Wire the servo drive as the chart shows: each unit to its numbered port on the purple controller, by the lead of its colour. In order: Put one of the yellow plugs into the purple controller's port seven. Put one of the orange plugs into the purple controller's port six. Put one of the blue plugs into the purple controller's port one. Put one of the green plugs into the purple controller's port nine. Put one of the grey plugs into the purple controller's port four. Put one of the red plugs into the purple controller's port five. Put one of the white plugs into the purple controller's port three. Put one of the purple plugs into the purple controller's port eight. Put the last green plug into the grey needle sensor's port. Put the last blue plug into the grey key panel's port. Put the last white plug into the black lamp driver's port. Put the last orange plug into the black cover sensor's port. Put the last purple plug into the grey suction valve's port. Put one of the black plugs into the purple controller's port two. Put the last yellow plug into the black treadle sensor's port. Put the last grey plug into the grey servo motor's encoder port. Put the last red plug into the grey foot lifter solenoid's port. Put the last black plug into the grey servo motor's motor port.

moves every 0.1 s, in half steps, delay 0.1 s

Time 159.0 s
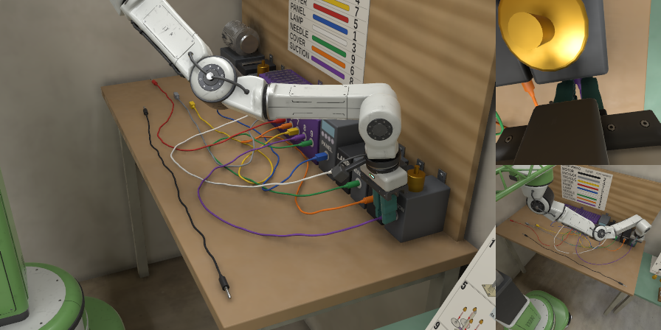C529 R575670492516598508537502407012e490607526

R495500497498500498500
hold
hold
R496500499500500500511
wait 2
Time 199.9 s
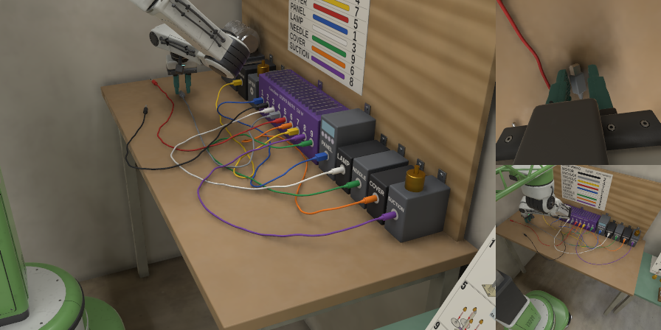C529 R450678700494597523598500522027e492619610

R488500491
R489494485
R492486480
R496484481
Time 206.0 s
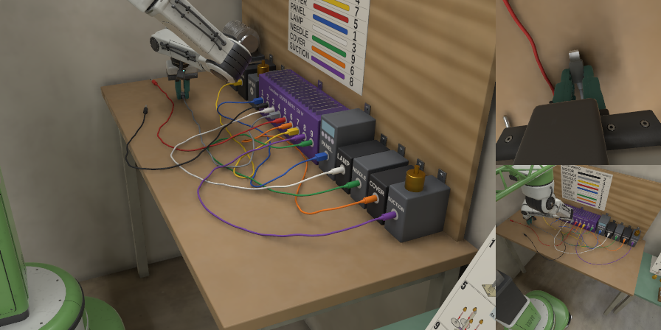C529 R451680695494597523597500525016e493620605

R512466509500528500500
R517472514500538500500e492504508
R521476515500540500500e492502510
R527482518500538500500
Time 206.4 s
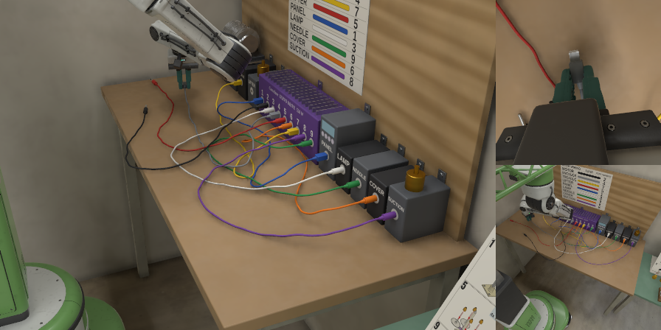C529 R453672696498597524600501508016e493620606

R529484519500538500500
R527488516500538498500
R525492516500538498500
R523494515500538500500
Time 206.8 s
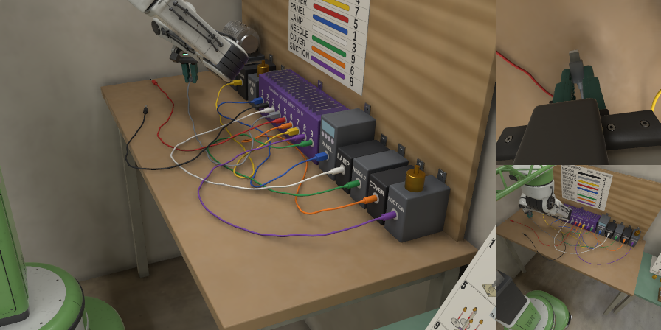C529 R459669700505597524598500480016e491621609

R525496516500538500500
R524496513500538500500e490502516
R524498513500540500500e490500516
R524498513500538500500e488500518
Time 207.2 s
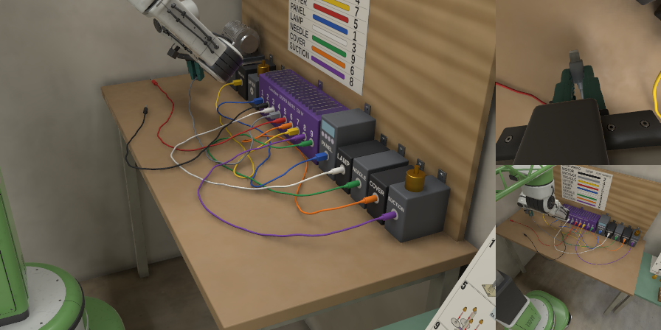C529 R464668703511597521588500453016e488622612

R526500514500538498500e486500517
R526502514500538498500e488500520
R527502516500538500500e488498520
R529502517500538500500e489496522
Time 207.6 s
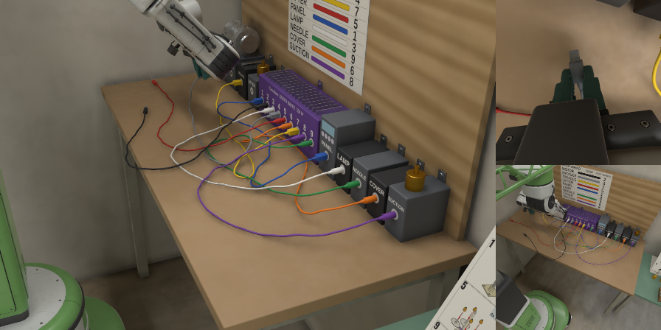C529 R469668706517597517572500430016e485622616

R527504516500540500500e489496522
R527504516502540500500e489494522
R529504517502536500500
R532502515500526498500
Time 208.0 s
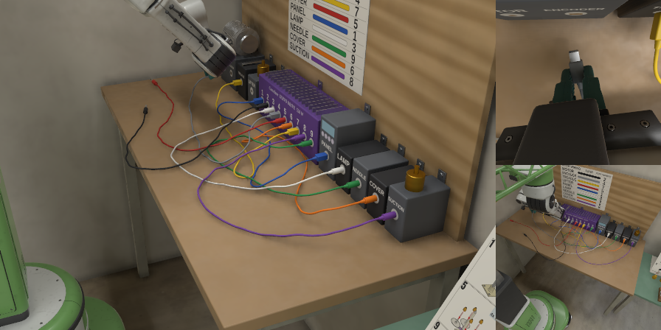C529 R475669710521597512549500413016e483621620

R530502513500514498500
R519498508
R507498504
R500498500500500500500
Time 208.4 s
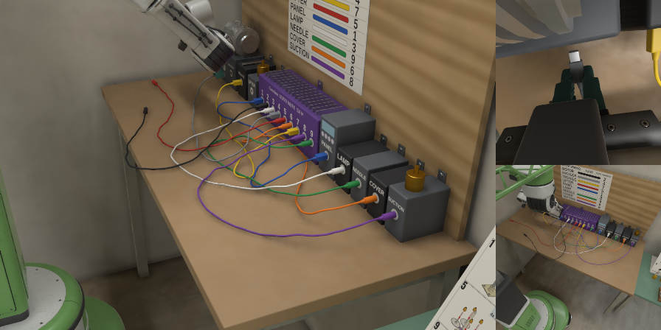C529 R481669712523597509538500407016e482619623

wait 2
R505500503
R511498505
R515498505
R515498505
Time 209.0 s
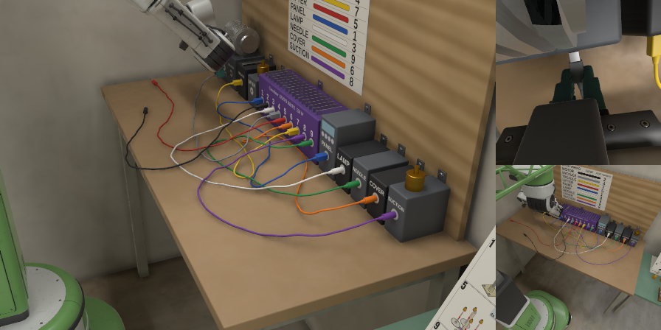C529 R482669713523597509538500407016e482619624

R517500508
R523498509500500498500
R527498510503500497500
R528498512503502495500
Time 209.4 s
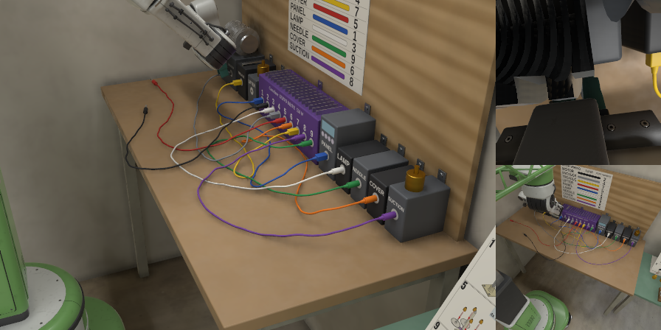C529 R485669714522597509538500407016e483618625

R524498511
hold
R521498509
hold
hold
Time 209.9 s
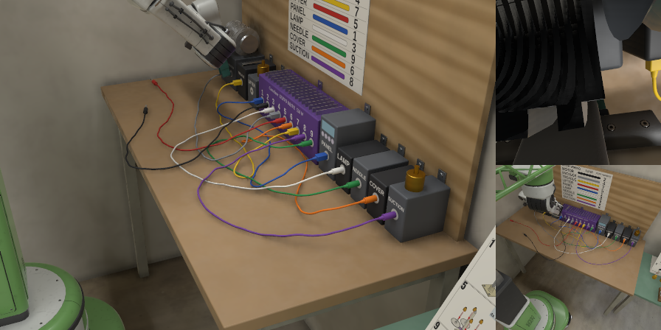C529 R486669715523597508537499407016e483617625

R509498504502500498500
R498500500502500500500
R496500499
hold
hold
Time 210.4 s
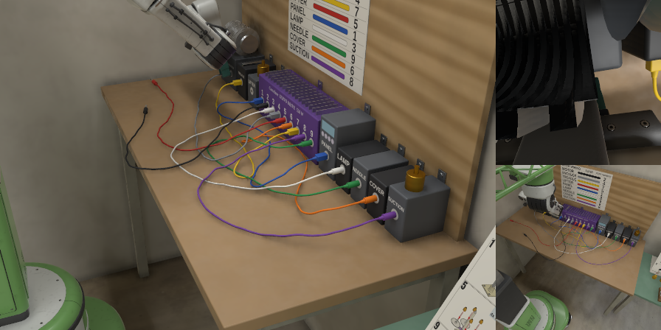C529 R486669714523597509537500407016e483618625

R498500500500500500510
R498500500500500500508
hold
hold
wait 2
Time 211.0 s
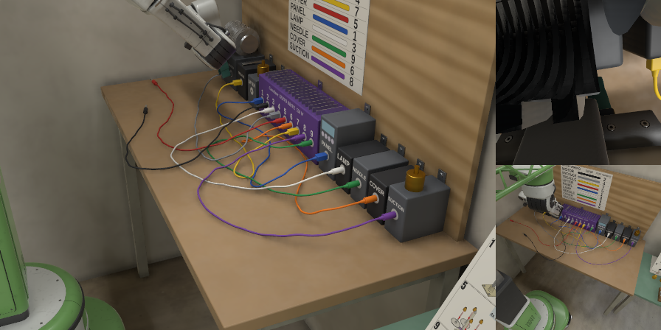C529 R486669714523597509537500407024e483618625

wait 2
R493476496e510494500
R482456496500498500500e512490503
R469452499500484502500e509490506
R458460505498470502500e507488508
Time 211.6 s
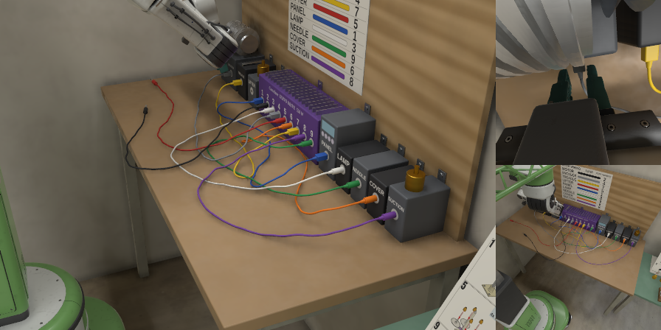C529 R483664714522597510539500408024e484617625

R451468510498462500500
R446476513498460500500
R446484515498460502500
R446488515500462502500
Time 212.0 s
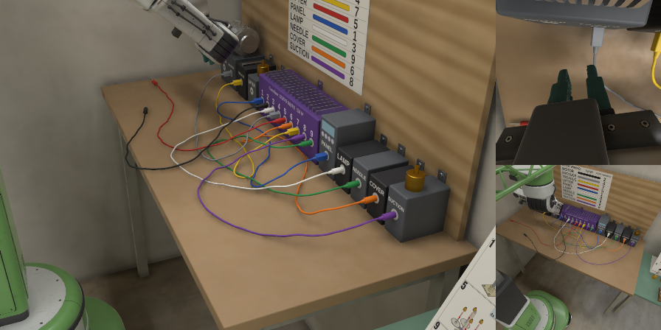C529 R473658716519597514563499422024e485615627

R448492513500462502500
R446496513498460502500e501486516
R444498514498460500500
R443500516500460500500
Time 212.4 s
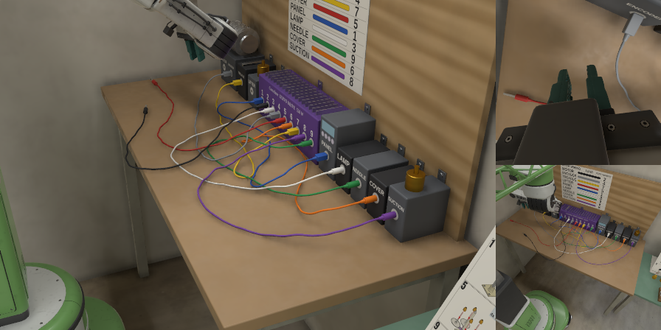C529 R462656719514598517582499443024e484612630

R443504516500460502500
R443506516498460502500
R442508514498460502500
R440510514500460502500
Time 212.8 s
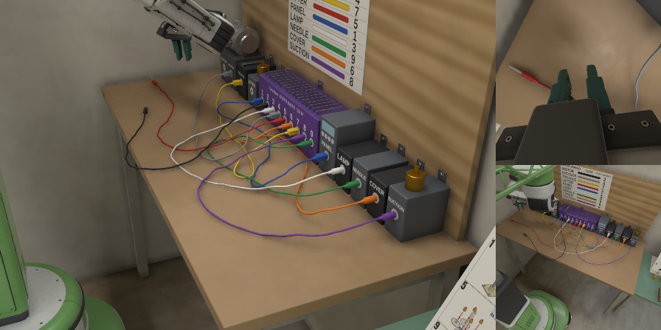C529 R450657723508598519595499469024e482610634

R444512514500462500500e489486522
R446514513500460500500
R448516513500460502500
R448518511498460502500
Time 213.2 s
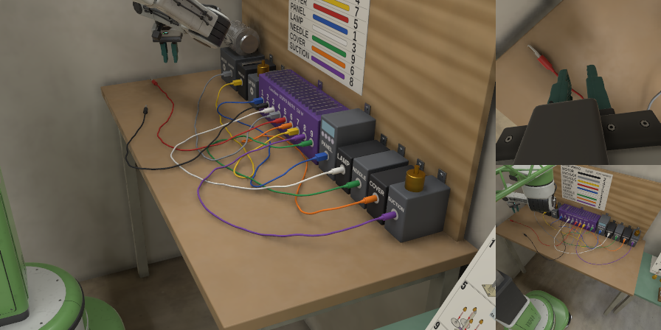C529 R438660726501598520600499498024e480608639

R448518513498460500500
R448520511500462500500
R451522510500464502500
R459520508500468502500
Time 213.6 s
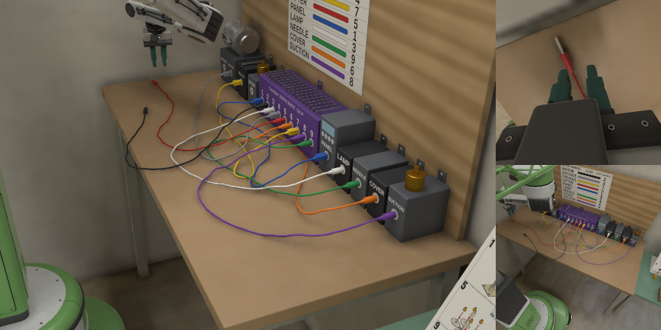C529 R427665728495598519597500526024e475606644

R476512505500482500500
R491504502500494500500
hold
R500498500
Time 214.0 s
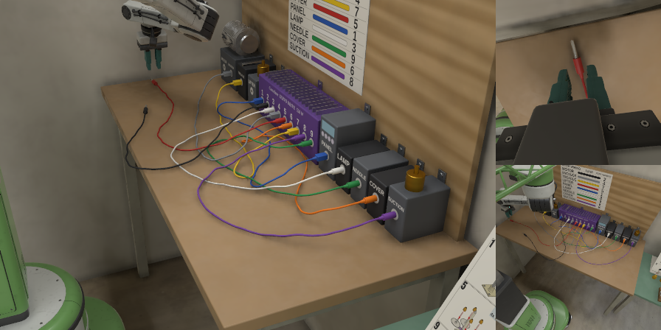C529 R423667729493598517593500537024e472605646

hold
hold
R501522494500494500500e505502495
R503542488500488500500
R505552487500488500500
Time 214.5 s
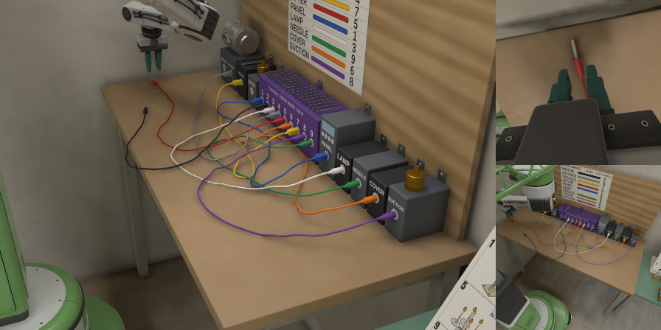C529 R423670728492598517592500540024e472605646

R502548490500492500500
R501542494
R500534498
R500522498
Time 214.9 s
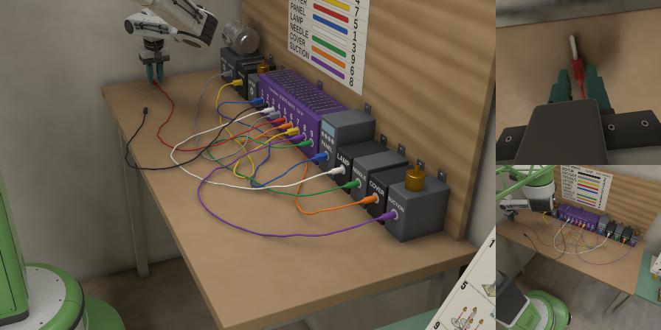C529 R423679727492598517590500544024e471609644

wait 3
R500498500500500500476
hold
hold
R500500500
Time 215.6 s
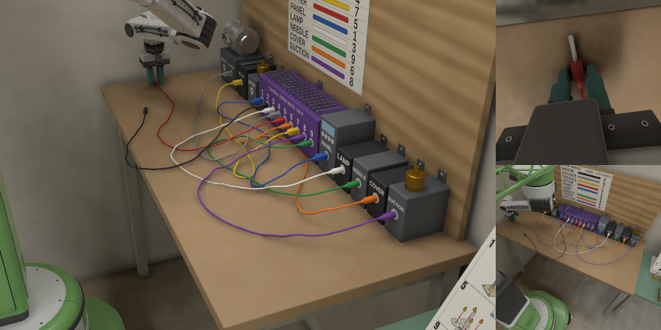C529 R423681727492598517590500544024e470610643

hold
hold
hold
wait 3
R502476498
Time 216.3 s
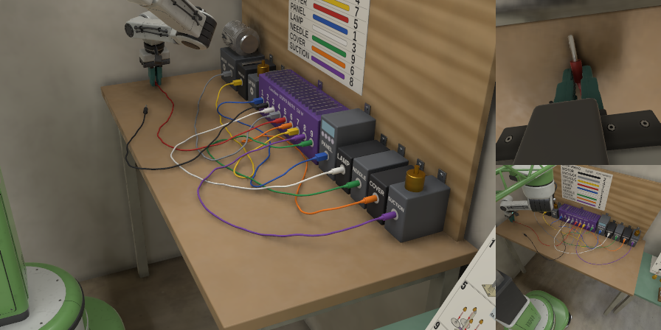C529 R423681727492598517590500544012e470610643

R508450493500504500500
R523436480502518500500e538490484
R536440465500532500500
R546444457500540500500
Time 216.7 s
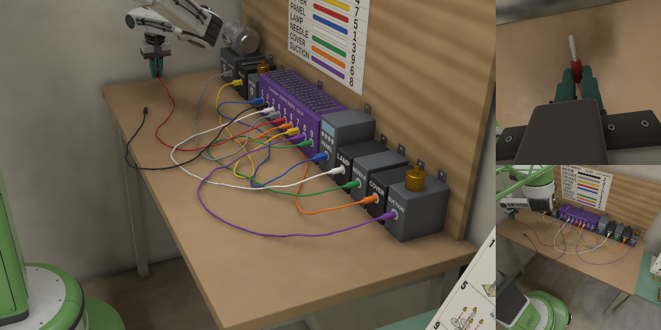C529 R427671724493598518593500536012e474609641

R547450453498540502500
R552458450498540500500
R554466448498540500500
R555474444500542500500e530520447
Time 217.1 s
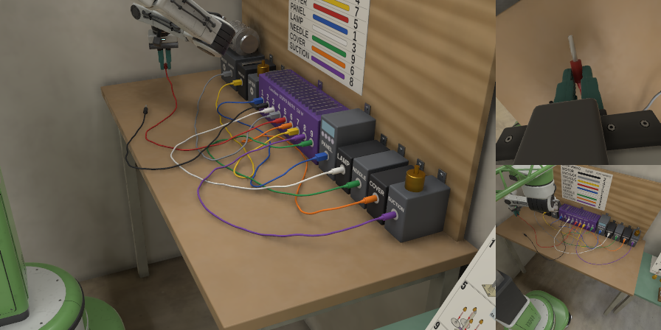C529 R437662714498598519600500508012e483612632

R559480443500542500500
R562488440498540500500
R562494440498540500500
R563498438498540500500
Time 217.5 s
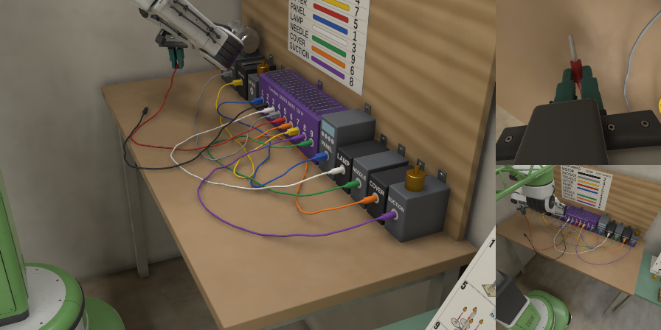C529 R449658702504598519598501479012e488617620

R563500436498540500500e510526435
R563498436498540500500e508522434
R563498438498540500500e518510436
R563498438500540500500e534492438
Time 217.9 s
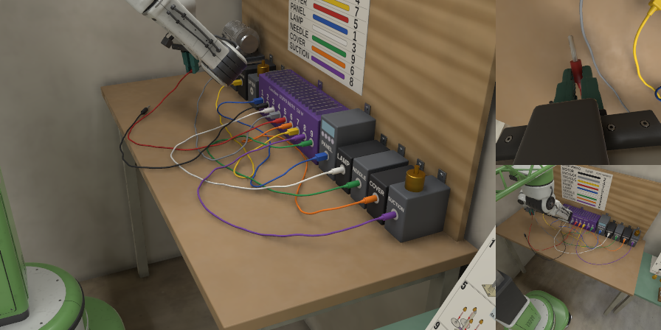C529 R462657689509598517588501452012e490623606

R565500438500540500500e548476439
R563502438498540500500e550468441
R562506442498540500500e547464445
R560516450498540500500e534474448
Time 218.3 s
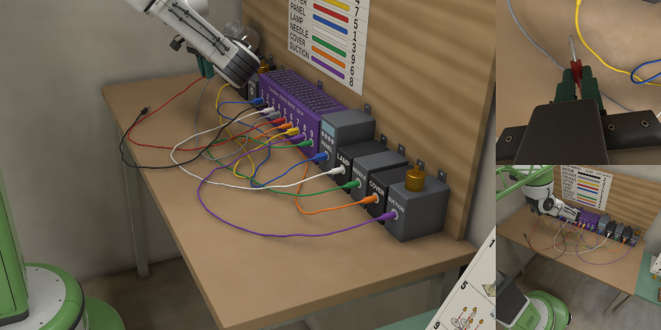C529 R476658676514598514570500428012e499619592

R558530459500540502500e511494451
R556544469500540500500e490514459
R552552478500538500500e482522469
R547540490500526500500
